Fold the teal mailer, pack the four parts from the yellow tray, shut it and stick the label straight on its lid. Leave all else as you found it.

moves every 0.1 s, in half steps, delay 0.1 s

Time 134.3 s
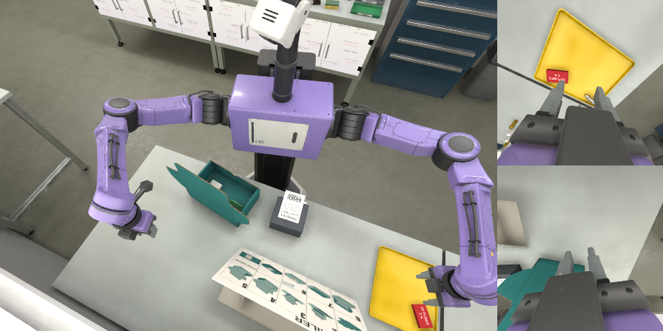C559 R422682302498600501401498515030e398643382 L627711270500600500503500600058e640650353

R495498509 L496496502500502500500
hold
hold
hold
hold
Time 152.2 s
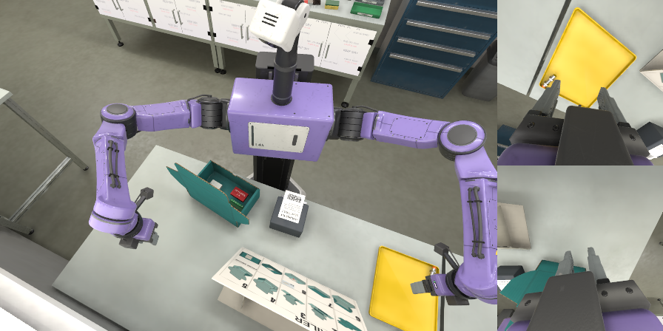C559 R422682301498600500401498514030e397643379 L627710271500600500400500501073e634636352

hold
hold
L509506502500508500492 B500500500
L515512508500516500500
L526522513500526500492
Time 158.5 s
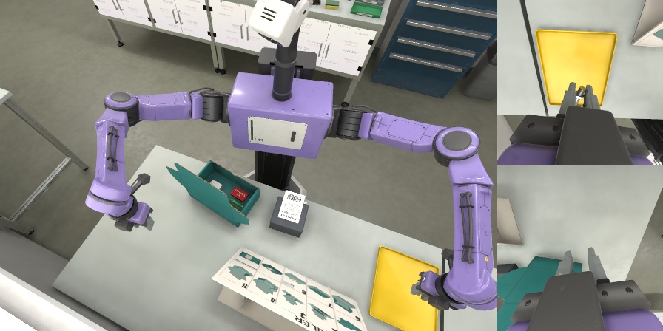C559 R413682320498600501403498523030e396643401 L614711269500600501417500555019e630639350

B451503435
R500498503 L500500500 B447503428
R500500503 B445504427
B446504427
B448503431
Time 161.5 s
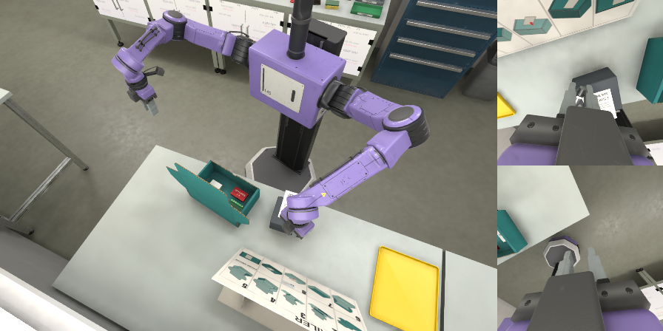C559 R399682426499600501423498564030e419643505 L526711318500600500434500575019e594627359

L394498604501480501500e422464516
L396498603500480500500e418466521
L396500603500480500500e412470524
L393500603501480501500e408474528
L393500603501480501500e407478533
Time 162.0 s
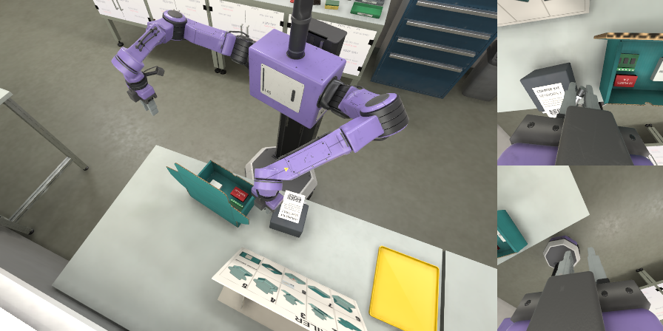C559 R399682426499600501423498564030e419643505 L505710339501600500424501565019e577620363

L391498601501480501500e403484537
L387498592501480501500e399492539
L380498581500480500500e393504539
L370504556499480501500e389524535
L368514535500482503500
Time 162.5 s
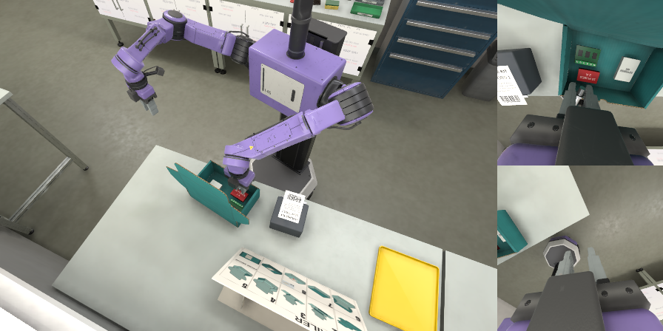C559 R399682426499600501423498564030e419643505 L482710356501600500415501553019e555619370

L389548517500484503500
L420584506
L455604500500494503500
L480606498
L494592498
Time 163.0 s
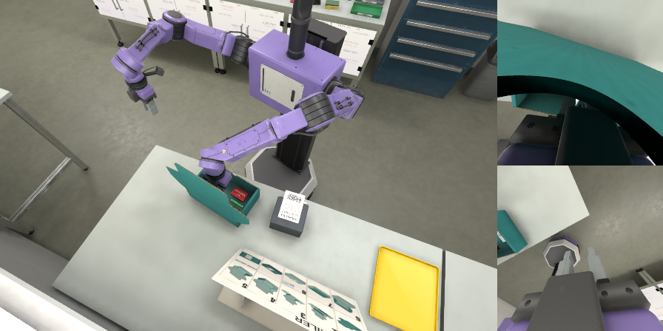C559 R399682426499600501423498564030e419643505 L466725359501600500412500547019e539631372

L499574499e480540490
L500556497e487532491
L501540499e491524492
L501526499
L501516499
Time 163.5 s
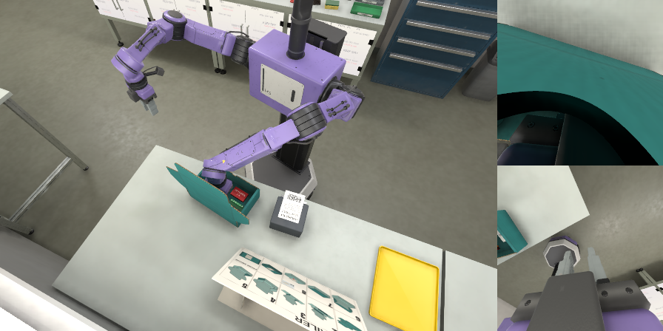C559 R399682426499600501423498564030e419643505 L466737358500600500412500547019e536637371

L500508500
hold
hold
hold
R505500491496492499500 L500500500500500500515
R510500480493484499500 L500496500500500500509
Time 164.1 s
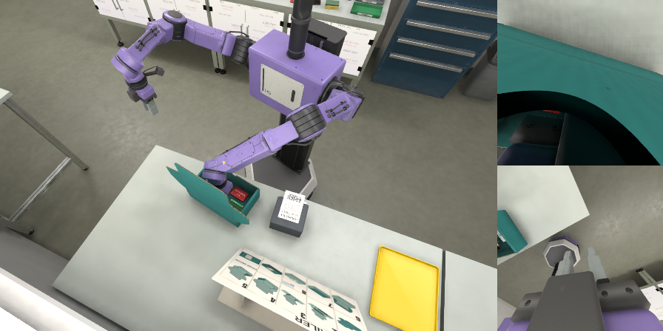C559 R399682426499600501423499564030e419643505 L466738358500600500412500547019e536638371

R515500465486472498500 L500476500
R520498453483464498500 L501448501
R524498449479458497500 L506414508
R527496446479456497500 L514388515
R527496446477454496500 L522372520500502500500e549426514
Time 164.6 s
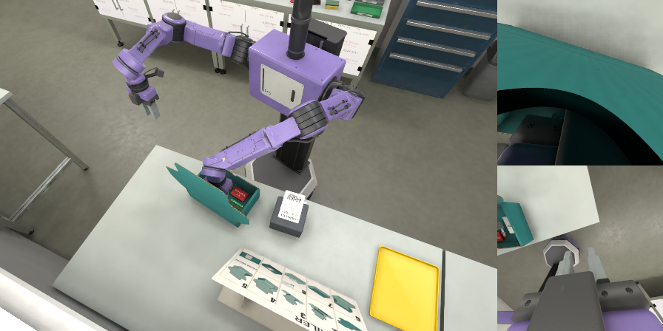C559 R402682418501600491411506546030e418645503 L466729359499600500412499547028e539631372

R527498446477454496500 L534370519500508500500e560428511
R527498446477454496500 L548392500500522500500e573440496
R528498444476454497500 L562418478499534501503e582458479
R528496444476454497500 L573444457500544503500
R528498444477456496500 L576460447500546503500
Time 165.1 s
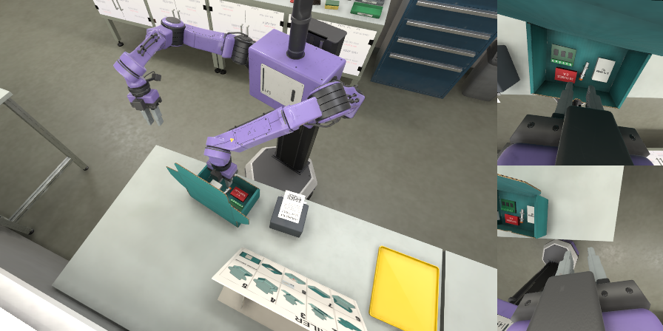C559 R407681407510597477402513513030e417648500 L474707359498600499418499557028e554620371

R529498446479456497500e494522473 L575466443499548504500
R529498446479456497500 L575470443499550504500
R528498447477454496500 L575470443499550504500
R528496447477454496500 L575472446499550504500
R528496447477454496500 L573472445497548503500e587518471
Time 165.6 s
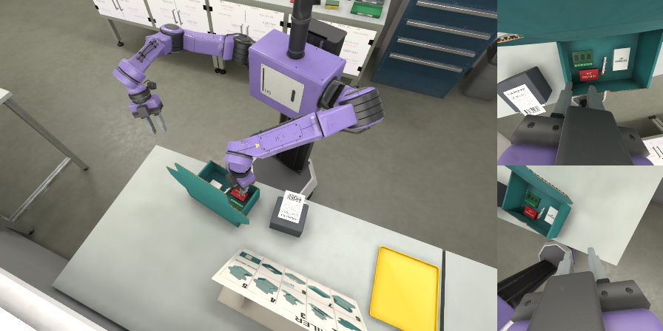C559 R413681396521592467403515480030e417651493 L489700348494600500442497582031e572620364

R529496449476456497500 L569470446497548503500
R528498450476456497500 L558468450499548504500
R528498450476456497500 L544466453499548504500
R524500449477454496500 L526464459499548504500
R518502446477454496500 L515462462497548503500
